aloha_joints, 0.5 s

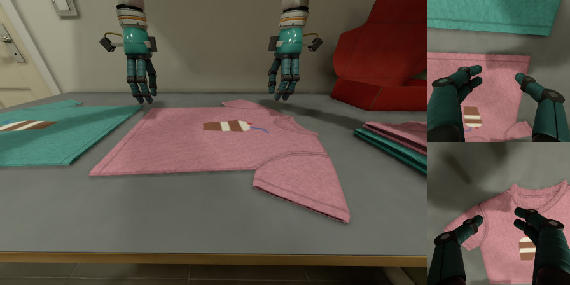R joints 104 49 -73 65 -89 88 36, 632 -188 69, 1 1 -100, -100 -4 -1, 54, tips 0 -36 145, 12 35 146, -12 35 146. L joints 99 51 -66 73 -94 92 46, 608 184 67, 0 0 -100, 100 5 0, 58, tips 0 38 145, 12 -37 146, -12 -37 146. Torso joints 410. Base. Head 0 31. Camera 189 0 161, 85 0 -52, 0 -100 0
[1.732, 0.882, -1.151, 1.268, -1.636, 1.604, 0.803, 0.46, 0.000, 0.038, 0.145, 0.012, -0.037, 0.146, -0.012, -0.037, 0.146, 1.811, 0.856, -1.271, 1.136, -1.560, 1.535, 0.631, 0.43, 0.000, -0.036, 0.145, 0.012, 0.035, 0.146, -0.012, 0.035, 0.146, 0.410, 0.000, 0.000, 0.000, 0.000, 0.549]

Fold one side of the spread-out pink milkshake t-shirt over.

[1.680, 0.866, -1.162, 1.258, -1.662, 1.544, 0.803, 0.46, 0.000, 0.038, 0.145, 0.012, -0.037, 0.146, -0.012, -0.037, 0.146, 1.763, 0.838, -1.284, 1.127, -1.585, 1.481, 0.627, 0.46, 0.000, -0.039, 0.146, 0.012, 0.037, 0.146, -0.012, 0.037, 0.146, 0.410, 0.000, 0.000, 0.000, -0.002, 0.548]
